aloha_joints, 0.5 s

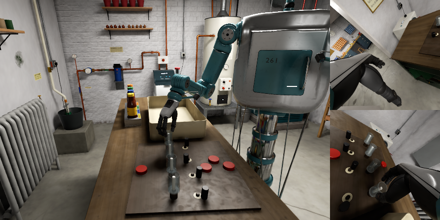R joints -5 18 21 114 16 -76 7, 390 -425 94, 0 0 -100, 95 -32 0, 38, tips 15 22 124, 24 75 125, 7 75 125. L joints 64 38 -67 125 38 -97 73, 436 129 260, 0 0 -100, -100 0 0, 96, tips 15 12 123, 21 -106 124, 4 -106 125. Torso joints 472. Base. Camera 1066 -166 453, -87 -35 -34, -37 93 -1
[1.126, 0.667, -1.178, 2.190, 0.666, -1.698, 1.279, 1.00, 0.015, 0.012, 0.123, 0.021, -0.106, 0.124, 0.004, -0.106, 0.125, -0.079, 0.308, 0.360, 1.986, 0.275, -1.327, 0.120, 0.40, 0.015, 0.022, 0.124, 0.024, 0.075, 0.125, 0.007, 0.075, 0.125, 0.472, 0.000, 0.000, 0.000]

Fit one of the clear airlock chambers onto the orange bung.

[1.126, 0.667, -1.178, 2.189, 0.666, -1.698, 1.279, 1.00, 0.015, 0.012, 0.123, 0.021, -0.106, 0.124, 0.004, -0.106, 0.125, -0.088, 0.299, 0.355, 1.959, 0.267, -1.286, 0.115, 0.37, 0.015, 0.023, 0.124, 0.024, 0.072, 0.125, 0.007, 0.071, 0.125, 0.472, 0.000, 0.000, 0.000]
